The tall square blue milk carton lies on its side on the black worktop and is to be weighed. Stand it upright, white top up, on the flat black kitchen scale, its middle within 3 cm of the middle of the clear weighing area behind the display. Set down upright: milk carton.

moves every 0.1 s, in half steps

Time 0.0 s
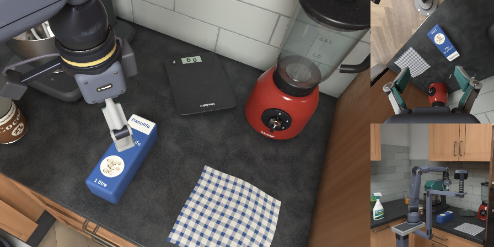C557 R478591311506600498456504590096e428536254

hold
R501502502498508501500
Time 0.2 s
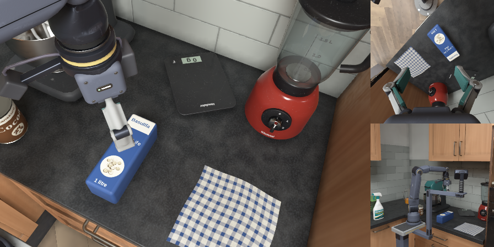C557 R478591311506600498457505590096e428536254

R500502506498520501500
R499506513496534501500e467492558
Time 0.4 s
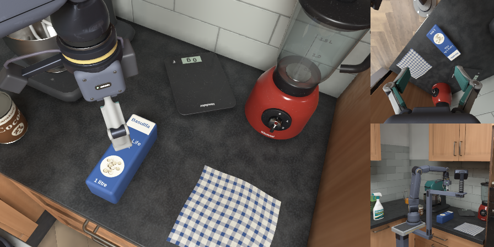C557 R478592312505600496466505594096e427536256

R501512516495546504500
R500522523490560503500
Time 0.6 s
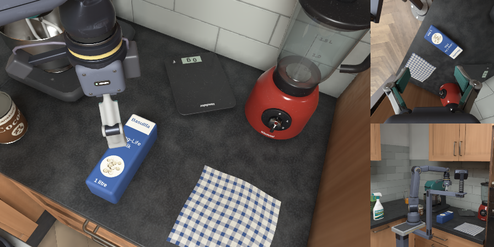C557 R478593314503600493485507599096e422535266

R502530529488572501500
R503540532487578499500
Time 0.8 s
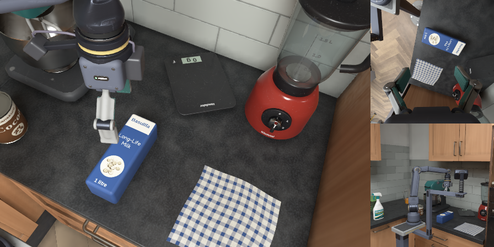C557 R478597318500599488514512598096e416536281

R501546533484580496500
R501552533482580495500
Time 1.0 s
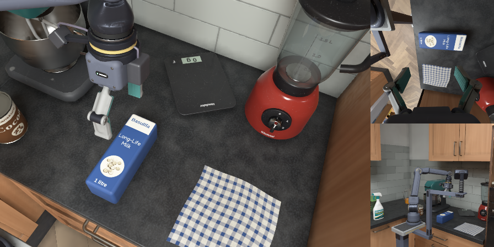C557 R478602321496598482543518588096e415540294

R501556533483578492500
R501560531483578490500e500558594
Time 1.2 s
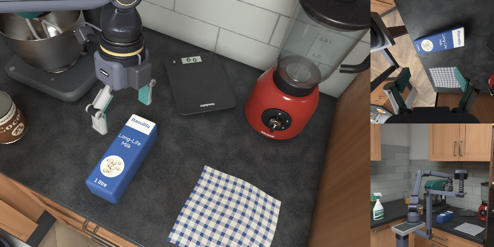C557 R478609325493597477568522570096e415545305

R502562529480578489500e502566593
R501562527477576486500
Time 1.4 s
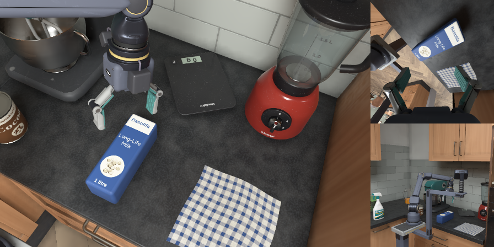C557 R479616328489595471586523545096e415553315

R501562525477576484500
R500560521476576482500
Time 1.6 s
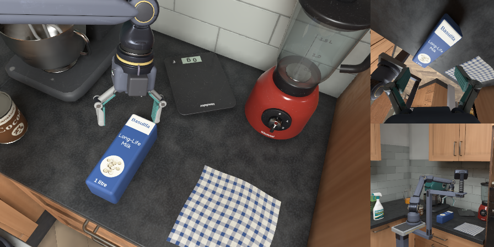C557 R479623331486593466597520516096e416560323

R499556517475574480500e508574558
R498550513477566479500e506568548
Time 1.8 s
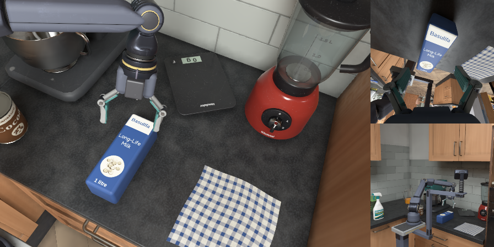C557 R479629332483591461598513488096e417569330

R498540507480554483500e506554534
R499526502483542486500e505540524
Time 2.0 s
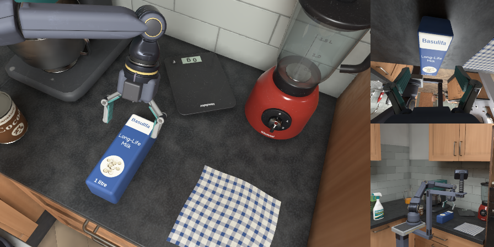C557 R478633333481589458595505468096e418575334

R499516502489530491500
R498510501494516493500
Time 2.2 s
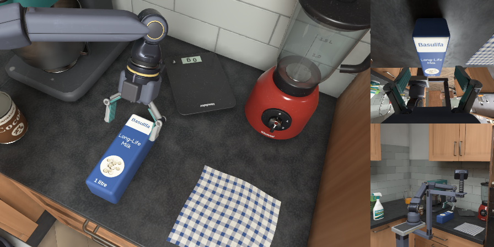C557 R478634333480588456591501459096e419578335

hold
R500500500500502500500
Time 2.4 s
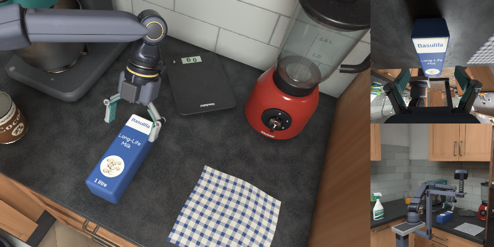C557 R478635333480588456591500458096e418579336

hold
hold
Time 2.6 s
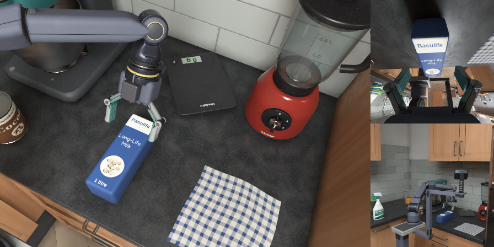C557 R478635333480588456591500458096e419579336

R495516491
R489538478
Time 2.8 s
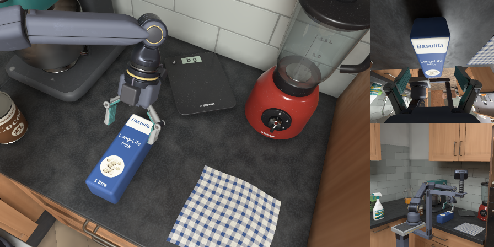C557 R478637332479588457591500458096e418579336

R485556469e479516508
R484566465500498500487e478522511
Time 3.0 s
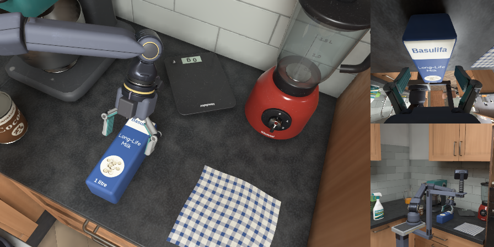C557 R476644328479588456591500458096e416580337

R487560470e486520508
R489542478e492514507
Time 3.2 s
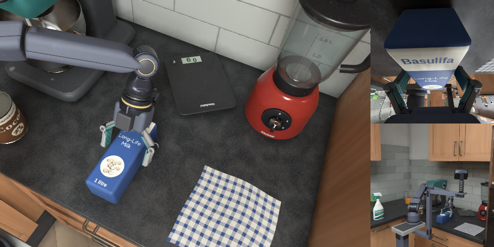C557 R474650325480588456591500458095e415583338

R495522489
R499508496
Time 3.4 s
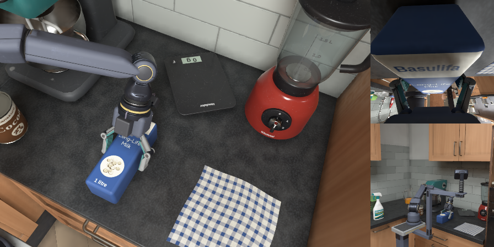C557 R474652324480588456591500458083e414584338

hold
R500500500500502500480
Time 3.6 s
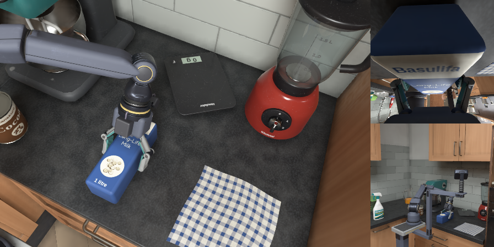C557 R474652324480588456591500458082e414584338

hold
hold
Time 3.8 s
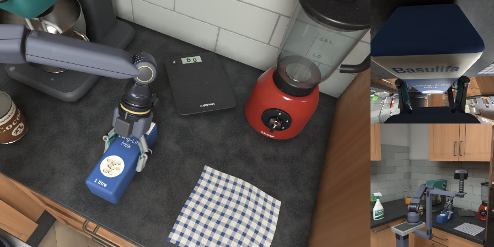C557 R474652324479588457591501458070e414584338

hold
hold
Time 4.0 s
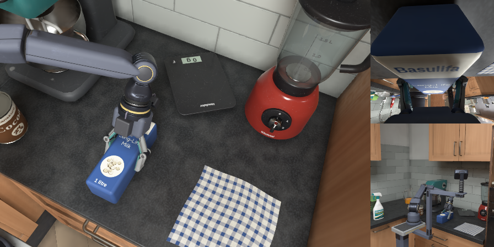C557 R474652324479588457591501458068e414584338

hold
hold
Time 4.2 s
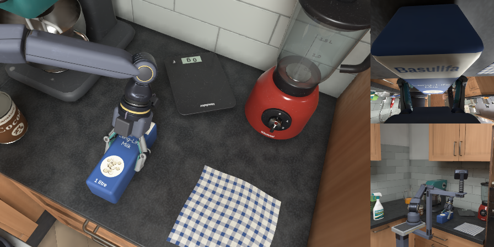C557 R474652324479588457591501458068e414584338

R502500499499498498494
hold
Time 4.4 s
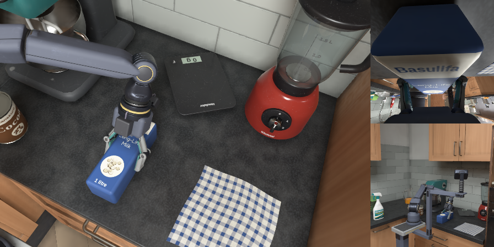C557 R474652324479588457591501458068e414584338

hold
hold
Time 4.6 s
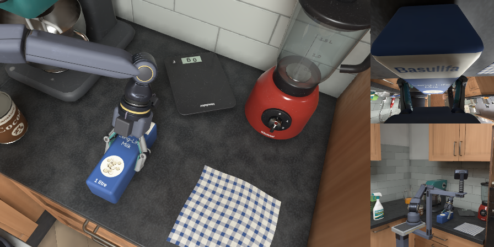C557 R474652324479588457591501458068e414584338

hold
hold
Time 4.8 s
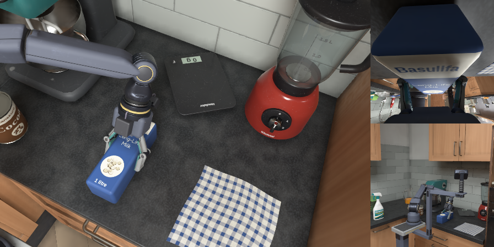C557 R474652324479588457591501458068e414584338

hold
R502482499501498498500
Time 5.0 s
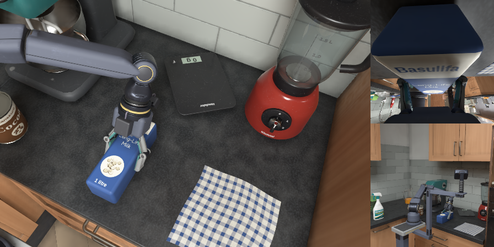C557 R474652324479588457591501458067e414584338

R502460501505498496500
R507438508515500494500
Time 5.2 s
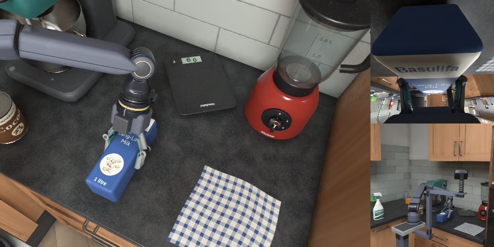C557 R474647324481589459591500458067e413581337

R511420518524500491500e489444470
R518412526530500489500
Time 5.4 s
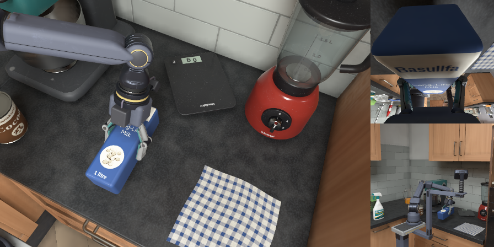C557 R476638326485594469591501458067e412575334

R525418535534498488500
R533426542536498488500
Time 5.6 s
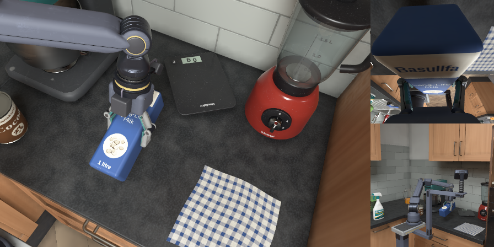C557 R479630331490598482591502459067e411568329

R539434549535500486500e509466474
R543444554535500486500
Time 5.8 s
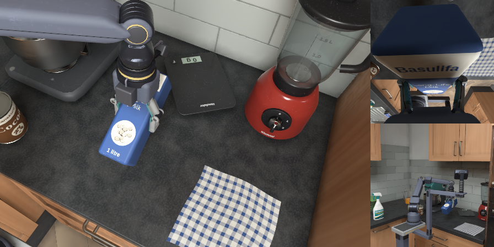C557 R483624336495600496591503459067e412564326

R546454559533498486500
R549460563533498486500
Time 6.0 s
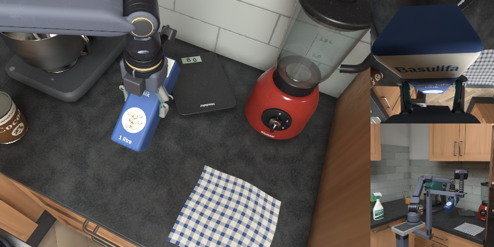C557 R489620343500600508592503461067e414561324

R552466566535500486500
R552474570537500485500e524496495
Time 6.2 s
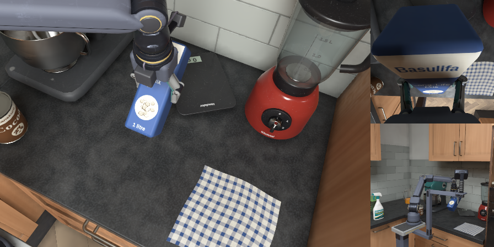C557 R494617350505597522592504461067e417560322

R554480570537498483500e523504502
R554488570535498484500
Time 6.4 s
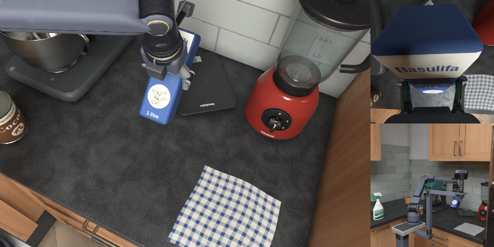C557 R500615358511593535593503462067e420560323

R553494568535500484500
R550500567535500484500
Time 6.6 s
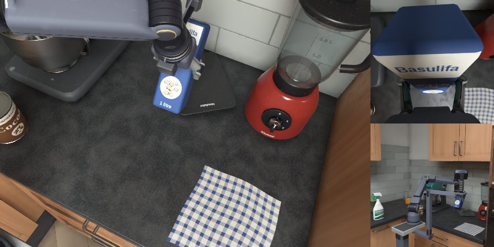C557 R504616364515589544593503463067e423561323

R549504563535500484500
R546510559537500485500e528516509
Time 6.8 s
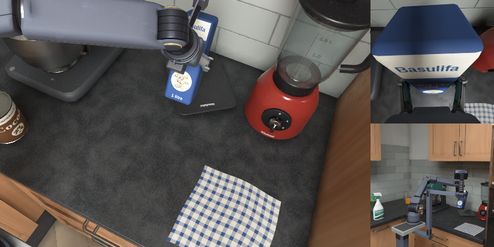C557 R511617372521579558593502464067e426561323

R541514555537500485500
R536518546535500484500
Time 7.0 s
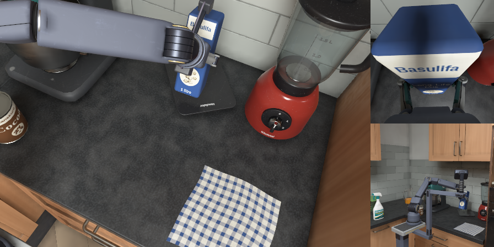C557 R516619378525569568593502464067e429564324

R530522539533500484500
R523524529530500487500
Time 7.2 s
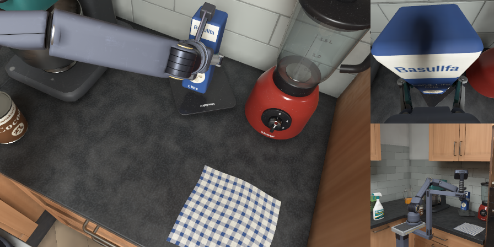C557 R519622382528558576594501465067e432565325

R516524520524500489500
R512524511517502493500
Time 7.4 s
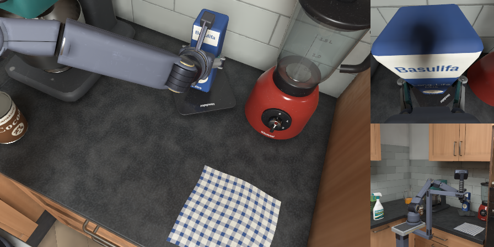C557 R521625384531551581593500464067e434568326

R504524507510502497500
R501512502
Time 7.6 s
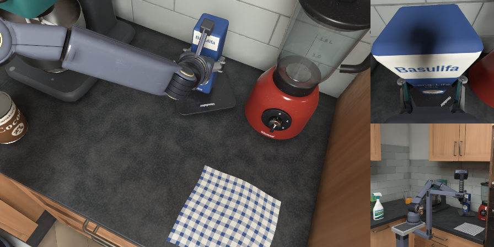C557 R521628385532548582593500464067e436570327

R498502501
hold
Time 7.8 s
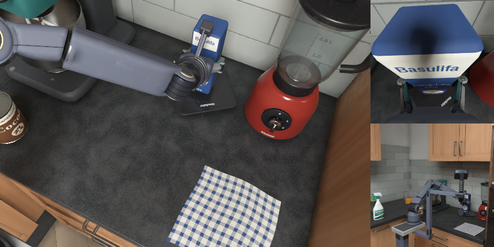C557 R521628385532549582593500464067e436570328

hold
R499498498
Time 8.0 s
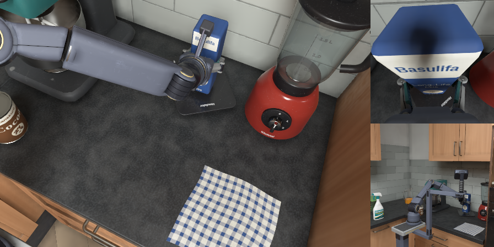C557 R521628385532549582593500464067e436570328

R499502498
R500506500
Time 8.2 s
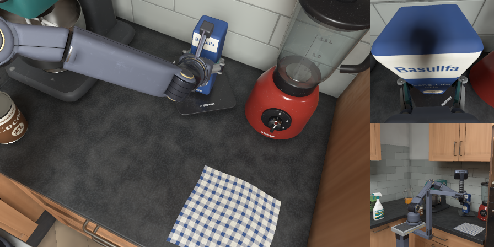C557 R521629385531549582593500464067e436570328

R500508500
R499506498
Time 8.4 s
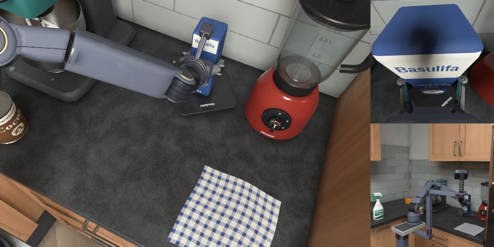C557 R521631385531548582593500464067e436571328

R499506498
R499506498
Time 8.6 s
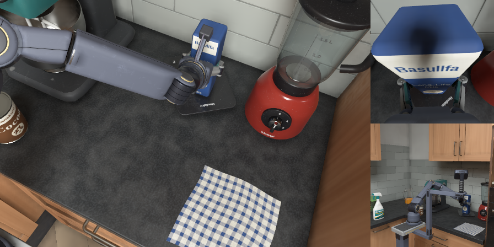C557 R521632385531548582593500464067e436572329

R499506498
R499508498
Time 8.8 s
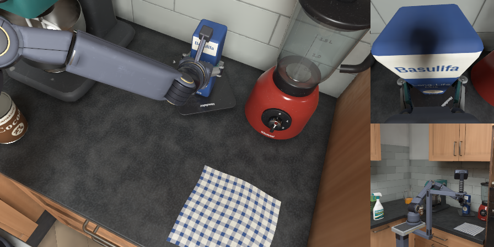C557 R521632385532548582593500464067e436572329

R499496498
hold
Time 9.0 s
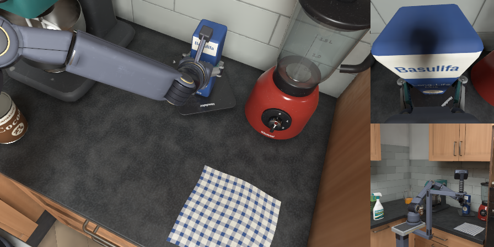C557 R521632385532548582593500464067e436572329

hold
hold
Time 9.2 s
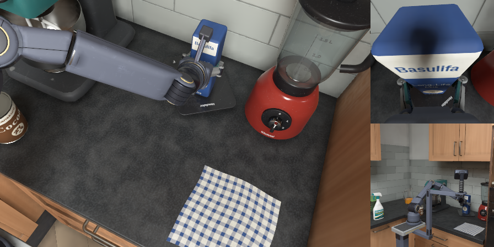C557 R521632385532548582593500464067e436572329

hold
hold
